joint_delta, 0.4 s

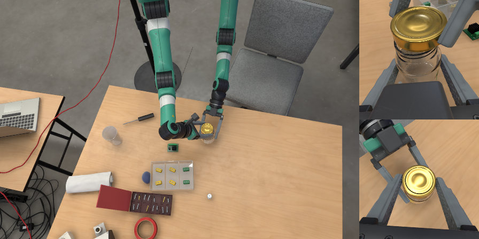R joints 29 49 53 -136 112 -99, 451 -271 118, 10 67 -73, 99 -12 3, 58. L joints -42 39 40 25 -22 -29, 455 -262 42, 53 -69 -50, -79 -61 0, 68. Torso joints 201. Base. Camera 777 -520 1182, -38 15 -91, 55 83 -9

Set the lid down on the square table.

R575277924533511721490 L499497505498499503512 B500500500
